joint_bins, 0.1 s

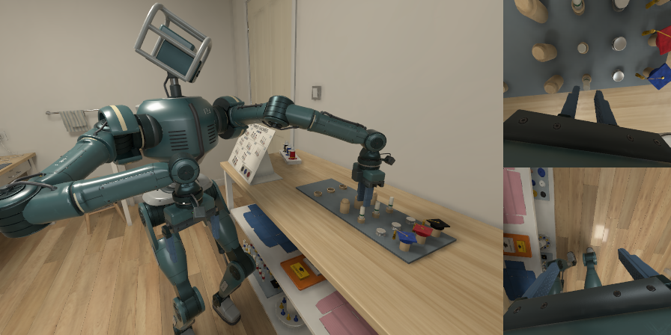R joints 70 48 -75 121 -101 97 -110, 379 -173 108, 0 0 -100, 0 -100 0, 110. L joints 100 -12 122 61 -114 -71 10, 579 354 96, 0 -1 -100, 78 -62 0, 28. Torso joints 359. Base. Camera 833 -378 484, -70 63 -34, 68 73 -5

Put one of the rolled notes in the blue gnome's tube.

128 128 128 128 128 128 128 255 126 129 128 127 129 130 127 66 128 128 128 128
